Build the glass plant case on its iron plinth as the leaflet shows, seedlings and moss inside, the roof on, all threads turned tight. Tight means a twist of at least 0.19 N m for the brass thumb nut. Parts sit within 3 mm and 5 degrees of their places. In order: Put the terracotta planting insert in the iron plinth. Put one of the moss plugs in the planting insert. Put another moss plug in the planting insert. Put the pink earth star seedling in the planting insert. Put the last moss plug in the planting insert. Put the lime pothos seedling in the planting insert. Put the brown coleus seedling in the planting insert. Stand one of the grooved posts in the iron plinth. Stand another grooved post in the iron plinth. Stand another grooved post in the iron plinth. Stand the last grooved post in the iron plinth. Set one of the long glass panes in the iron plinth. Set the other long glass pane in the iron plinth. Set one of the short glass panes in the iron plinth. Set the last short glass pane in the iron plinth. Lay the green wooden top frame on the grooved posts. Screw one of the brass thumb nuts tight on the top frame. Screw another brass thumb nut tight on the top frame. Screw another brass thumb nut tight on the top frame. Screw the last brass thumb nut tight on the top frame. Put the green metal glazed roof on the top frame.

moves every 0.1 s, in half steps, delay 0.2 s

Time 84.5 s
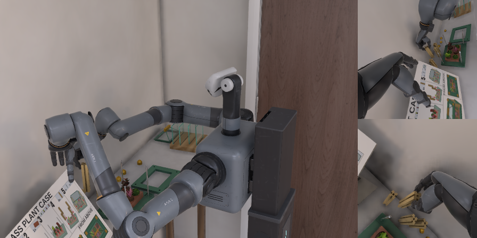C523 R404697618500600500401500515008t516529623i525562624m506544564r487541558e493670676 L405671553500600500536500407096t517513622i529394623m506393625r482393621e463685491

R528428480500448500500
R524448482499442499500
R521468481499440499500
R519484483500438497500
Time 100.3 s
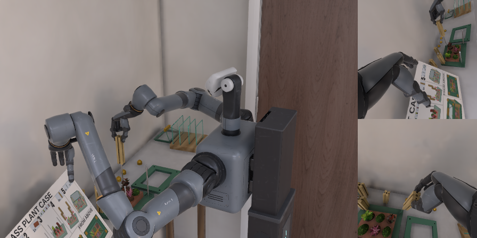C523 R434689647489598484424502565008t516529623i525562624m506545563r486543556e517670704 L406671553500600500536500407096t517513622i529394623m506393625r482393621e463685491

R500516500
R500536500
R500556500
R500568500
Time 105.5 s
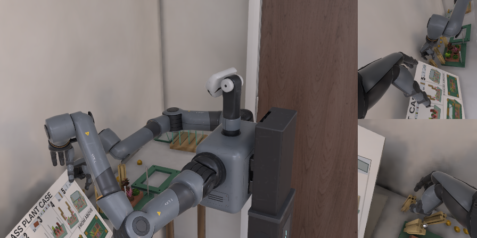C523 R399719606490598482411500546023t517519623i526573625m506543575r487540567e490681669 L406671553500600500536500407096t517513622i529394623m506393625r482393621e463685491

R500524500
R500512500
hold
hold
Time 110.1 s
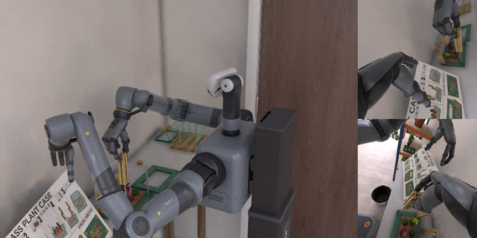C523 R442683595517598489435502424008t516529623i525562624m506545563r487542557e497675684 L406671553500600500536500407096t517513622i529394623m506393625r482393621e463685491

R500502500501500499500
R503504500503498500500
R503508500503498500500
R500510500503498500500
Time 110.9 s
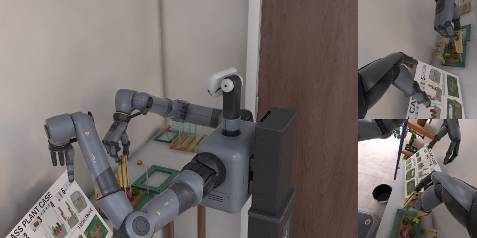C523 R442686595517598491436504424008t516529623i525562624m506545563r487542557e497676684 L406671553500600500536500407096t517513622i529394623m506393625r482393621e463685491

R501508501
R500510500
R500510500
R501508499
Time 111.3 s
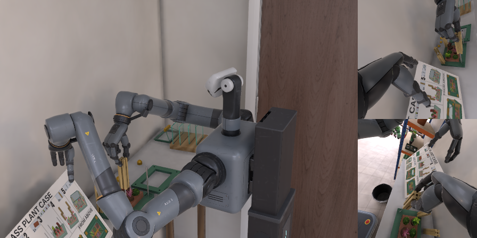C523 R442688596517598491436504424008t516529623i525562624m506545563r487542557e498677685 L406671553500600500536500407096t517513622i529394623m506393625r482393621e463685491

R501508499
R500508500
hold
R499500501
R500500500
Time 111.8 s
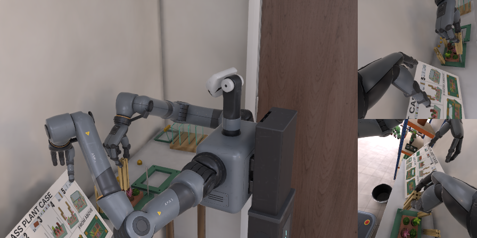C523 R442688595517598491436504424008t516529623i525562624m506545563r487542557e498678685 L406671553500600500536500407096t517513622i529394623m506393625r482393621e463685491

hold
hold
hold
hold
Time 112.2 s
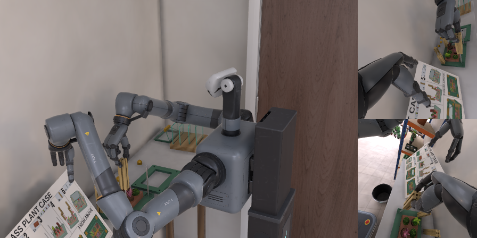C523 R442688595517598491436504424008t516529623i525562624m506545563r487542557e497678685 L406671553500600500536500407096t517513622i529394623m506393625r482393621e463685491

R500500500
R500498500
hold
R501500501499498499500
R500504503497498500500
R499508501
R500510500
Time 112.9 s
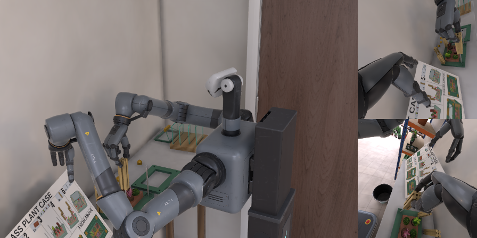C523 R442688596517598490436503423008t516529623i525562624m506545563r487542557e498678685 L406671553500600500536500407096t517513622i529394623m506393625r482393621e463685491

hold
R499500501
hold
R500500500
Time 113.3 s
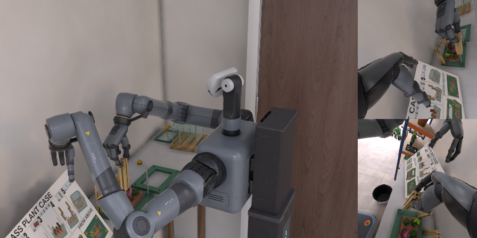C523 R442688596517598490436503423008t516529623i525562624m506545563r487542557e498678685 L406671553500600500536500407096t517513622i529394623m506393625r482393621e463685491

Rt504515495r500501499
hold
hold
hold
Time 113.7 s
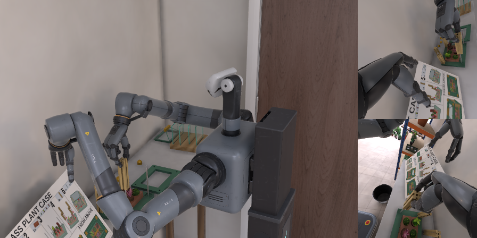C523 R442688596517598490436503423008t517529623i525562624m506545563r486543556e498678685 L406671553500600500536500407096t517513622i529394623m506393625r482393621e463685491

R500496500
hold
R501500501
R501506501
R500508500499500499500
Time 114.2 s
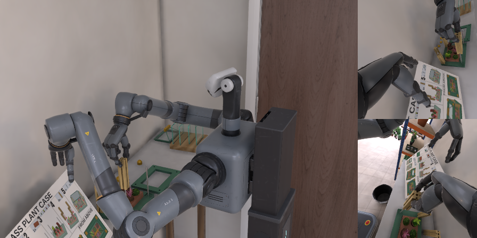C523 R442688595517598490436503423008t517529623i525562624m506545563r486543556e498678685 L406671553500600500536500407096t517513622i529394623m506393625r482393621e463685491

R500508500
hold
R500500500500500500500
hold
hold
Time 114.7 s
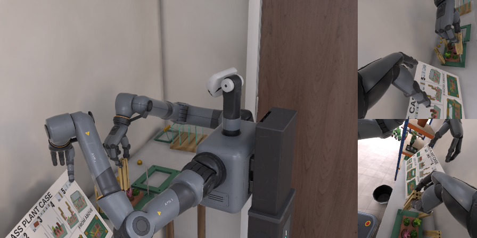C523 R442689595518598489436503423008t517529623i525562624m506545563r486543556e498679685 L406671553500600500536500407096t517513622i529394623m506393625r482393621e463685491

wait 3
Rt503513496i499488496
R500500500t503507499i499494499
R500496500t503505499i500496499
R501498501m500500501r500500501
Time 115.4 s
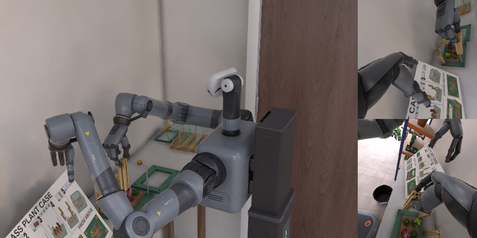C523 R442689595518598489436503423009t517529623i525563624m506545563r486543556e498679685 L406671553500600500536500407096t517513622i529394623m506393625r482393621e463685491

R500502503500498500500t502506499
R500506503t501506499i499494499
R500508500
R500510500t500507498
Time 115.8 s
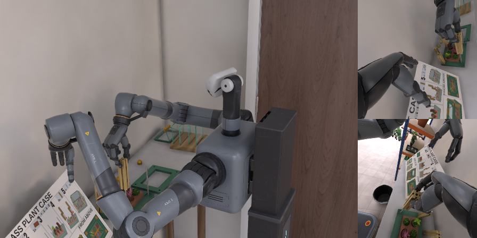C523 R442689596518598489437503422010t518528623i525563625m506545564r486543557e498679685 L406671553500600500536500407096t517513622i529394623m506393625r482393621e463685491

Rt500506498
R500502500
Rt501505499
hold
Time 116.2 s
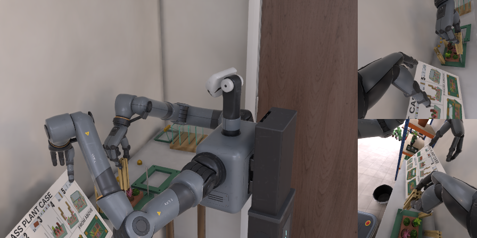C523 R442690596518598489437503422009t517528623i525563625m506545564r486543557e498680685 L406671553500600500536500407096t517513622i529394623m506393625r482393621e463685491

R500498500497500500500
R500496500t501506499
R501498501500498500500
R501502501499496501500
R500506500
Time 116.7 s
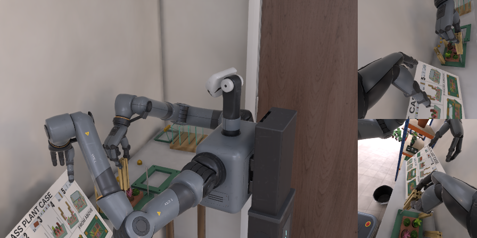C523 R442689596518598488437502422010t517528623i525563625m506545564r486543557e498680685 L406671553500600500536500407096t517513622i529394623m506393625r482393621e463685491

R500506500
R500504500
R500502500
hold
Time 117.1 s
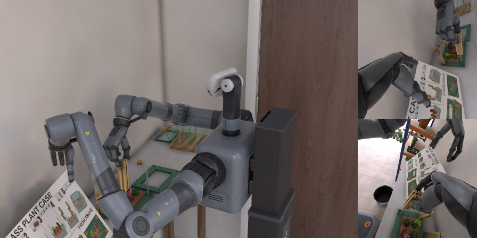C523 R442691596518598488438501421010t517528623i525563625m506545564r486543557e498681685 L406671553500600500536500407096t517513622i529394623m506393625r482393621e463685491

hold
R501516501
R500536500
R500554500
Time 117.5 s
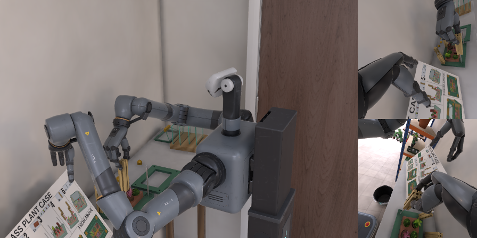C523 R442692596518598488438501421010t517528623i525563625m506545564r486543557e499682686 L406671553500600500536500407096t517513622i529394623m506393625r482393621e463685491

R500568500501500499500
R500574500
R500576500
R501572501
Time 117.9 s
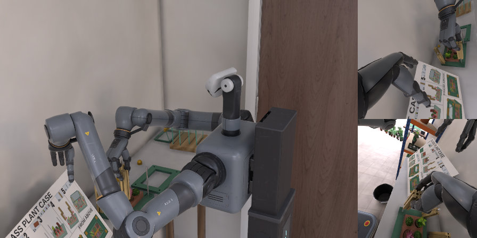C523 R442706596518598488438502421010t517528623i525563625m506545564r486543557e500689687 L406671553500600500536500407096t517513622i529394623m506393625r482393621e463685491

R503564500
R501550499
R500534500i499493498
R501522501i500494498
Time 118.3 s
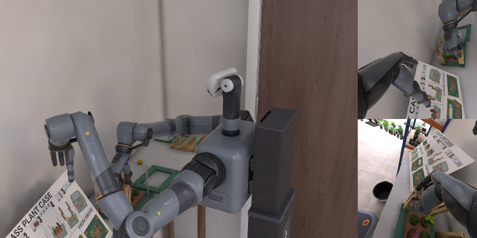C523 R442720596518598488438502421009t517528623i525563625m506545564r486543557e503696688 L406671553500600500536500407096t517513622i529394623m506393625r482393621e463685491

R501512501t500505499
R500506500
hold
hold
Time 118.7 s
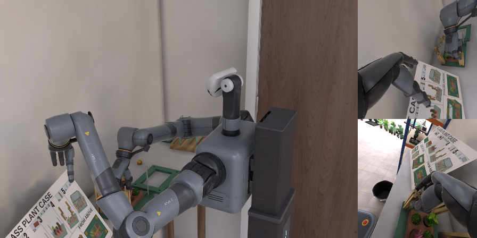C523 R442724596518598488438502421009t516528623i525563625m506545564r486543557e504698688 L406671553500600500536500407096t517513622i529394623m506393625r482393621e463685491

hold
Rt501503499i500497499
Rt501500500i500499500
Rt500499500i500501500
Rt500498500i500502500
Rt499498500i500502500
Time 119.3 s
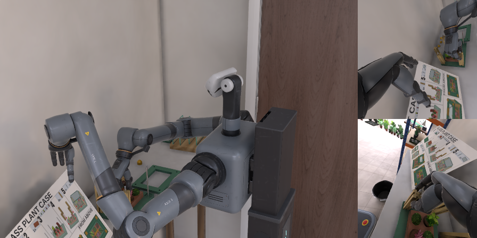C523 R442724596518598488438502421011t517527623i525564625m506545564r486543557e504698688 L406671553500600500536500407096t517513622i529394623m506393625r482393621e463685491

Rt500497500i500503500
Rt500493500i501508500m500499504r500499504
Rm500500506r500499505
Rm500500506r500499505
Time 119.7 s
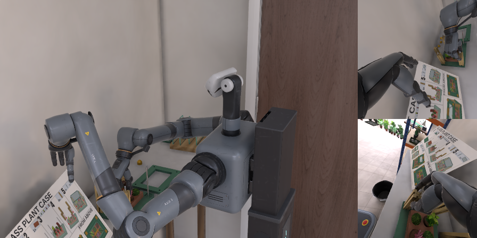C523 R442724596518598488438502421016t516524623i525568625m506544565r486543558e504698688 L406671553500600500536500407096t517513622i529394623m506393625r482393621e463685491

Rm500500506r500499505
Rm500500505r500499504
Rr500499504
Rm500500502
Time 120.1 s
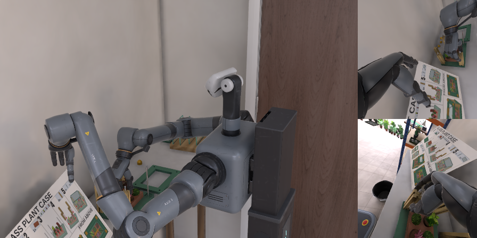C523 R442724596518598488438502421023t516520623i526573625m506544573r487541564e504698688 L406671553500600500536500407096t517513622i529394623m506393625r482393621e463685491

hold
R500490500
R500476500
R500456503
R495436507501500501500
